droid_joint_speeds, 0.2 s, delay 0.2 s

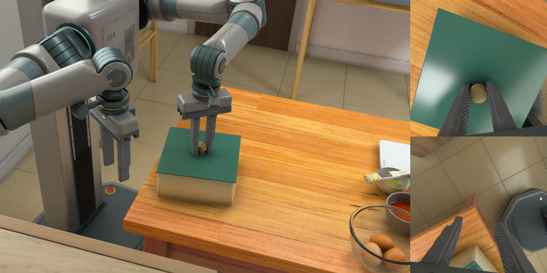R joints 134 82 -109 128 -70 106 -15, 385 -447 161, 0 0 -100, -89 46 0, 56. L joints 104 -11 -91 81 -76 88 -134, 500 -215 103, 0 0 -100, -71 -71 0, 27. Torso joints 651. Base. Camera 886 -1200 917, -29 75 -59, 91 40 7

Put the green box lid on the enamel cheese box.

[0.01, 0.00, 0.00, 0.01, 0.00, 0.00, 0.01, 0.56, 0.01, 0.00, 0.01, 0.01, 0.00, 0.00, 0.01, 0.59, 0.000, 0.000, 0.000, 0.00]
